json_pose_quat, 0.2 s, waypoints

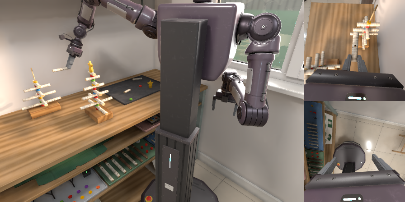R 307 -105 29, 0 0 -100, 0 -100 0, 110. L -77 734 274, -46 17 -87, 35 94 0, 19. Base. Camera -739 -268 611, 75 48 -47, 53 -85 -1
{"right": {"position": [0.307, -0.105, 0.029], "rotation": [0.001, 1.000, 0.000, -0.001], "gripper": 0.110}, "left": {"position": [-0.077, 0.734, 0.274], "rotation": [0.251, -0.174, -0.951, -0.045], "gripper": 0.019}, "base": [0.000, 0.000, 0.000]}

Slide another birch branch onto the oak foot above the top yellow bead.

{"right": {"rotation": [0.001, 1.000, 0.000, 0.000]}, "left": {"position": [-0.123, 0.761, 0.286], "rotation": [0.253, -0.129, -0.958, -0.032], "gripper": 0.000}}
